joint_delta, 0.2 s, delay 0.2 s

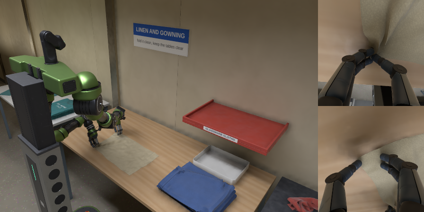R joints -37 42 38 31 -54 123, 582 215 24, 1 -2 -100, -16 -99 2, 41, tips 0 -30 145, 12 28 146, -12 29 147. L joints 10 -21 119 41 -100 87, 336 193 23, 4 0 -100, 2 -100 0, 0, tips 0 9 144, 12 -1 147, -12 -2 145. Torso joints 636. Base. Camera -503 -1209 1107, 68 60 -43, 66 -75 1

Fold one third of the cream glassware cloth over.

R499502490503508495500t500499500i500499500m500500500 L500500500500500500501t500474485i500523486m500519489
